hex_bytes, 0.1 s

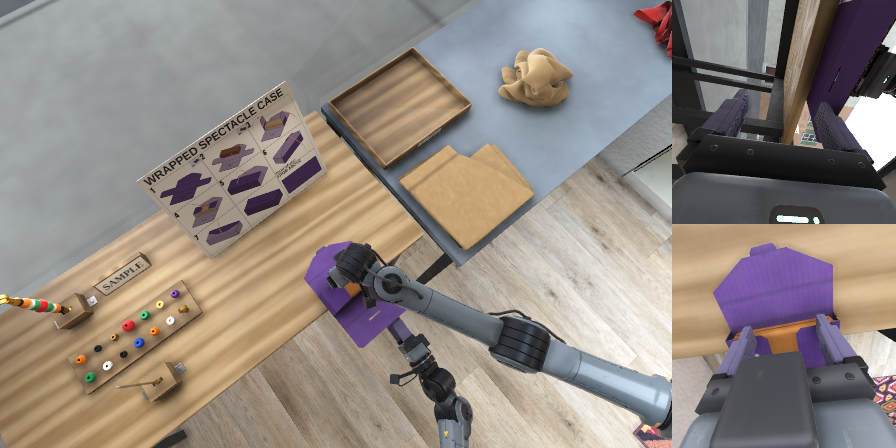R 25 1003 207, -9 99 12, 79 -1 62, 83. L 152 1113 95, -58 0 81, 0 -100 0, 90. Base. Camera 1872, 0 95 32, 100 0 0

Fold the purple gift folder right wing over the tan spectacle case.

8008008008008008001E97FC7F97FC8008008000AD800800800
